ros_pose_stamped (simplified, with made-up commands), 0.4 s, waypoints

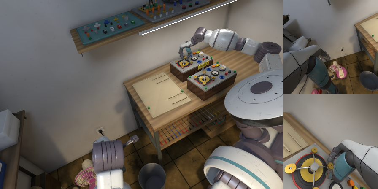R 845 -551 141, -1 -1 -100, 100 -8 -1, 32, tips 21 32 153, 34 84 155, 9 84 155. L 513 456 292, 0 0 -100, -100 0 0, 119, tips 21 14 152, 30 -130 154, 6 -130 154. Base. Camera 130 503 944, 59 -42 -69, -69 -71 -16
right_pose: {position: {x: 0.8450, y: -0.5508, z: 0.1410}, orientation: {x: 0.733, y: 0.680, z: -0.007, w: 0.002}}
right_gripper: {position: 0.0318}
right_thumb: {thumb_x: 0.0208, thumb_y: 0.0320, thumb_z: 0.1531}
right_index: {index_x: 0.0337, index_y: 0.0839, index_z: 0.1548}
right_middle: {middle_x: 0.0087, middle_y: 0.0844, middle_z: 0.1545}
left_pose: {position: {x: 0.5130, y: 0.4561, z: 0.2920}, orientation: {x: 0.707, y: -0.707, z: 0.000, w: 0.000}}
left_gripper: {position: 0.1190}
left_thumb: {thumb_x: 0.0214, thumb_y: 0.0135, thumb_z: 0.1519}
left_index: {index_x: 0.0299, index_y: -0.1296, index_z: 0.1536}
left_middle: {middle_x: 0.0058, middle_y: -0.1301, middle_z: 0.1545}
base: {forward: 0.0000, left: 0.0000, turn_left: 0.000}

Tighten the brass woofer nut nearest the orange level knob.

right_pose: {position: {x: 0.8458, y: -0.5533, z: 0.1407}, orientation: {x: 0.486, y: 0.874, z: -0.005, w: -0.001}}
right_gripper: {position: 0.0321}
right_thumb: {thumb_x: 0.0210, thumb_y: 0.0319, thumb_z: 0.1530}
right_index: {index_x: 0.0337, index_y: 0.0838, index_z: 0.1548}
right_middle: {middle_x: 0.0087, middle_y: 0.0847, middle_z: 0.1545}
left_pose: {position: {x: 0.5133, y: 0.4561, z: 0.2918}, orientation: {x: 0.707, y: -0.707, z: 0.000, w: 0.000}}
base: {forward: 0.0000, left: -0.0001, turn_left: -0.001}
